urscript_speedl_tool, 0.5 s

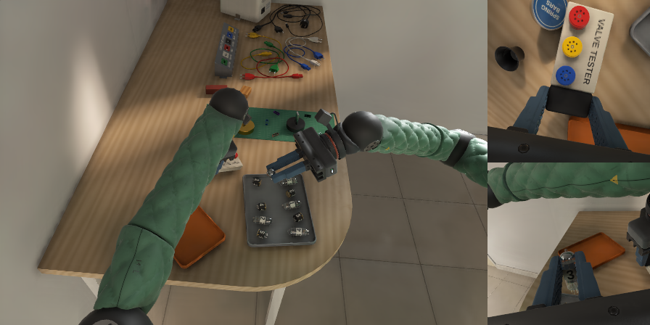R 86 587 487, -89 30 -33, -35 -3 93, 17. L -68 713 621, -25 97 6, 48 18 -86, 49. Camera 781, 2 75 66, 100 -3 0

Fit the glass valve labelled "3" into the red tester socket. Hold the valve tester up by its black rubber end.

speedl(in_tool([0.029, 0.018, 0.004, 0.11, 0.26, -0.12]), a=5) # right
rq_move(255) # right
speedl(in_tool([-0.011, 0.011, -0.015, 0.01, 0.12, 0.07]), a=5) # left
rq_move(163) # left
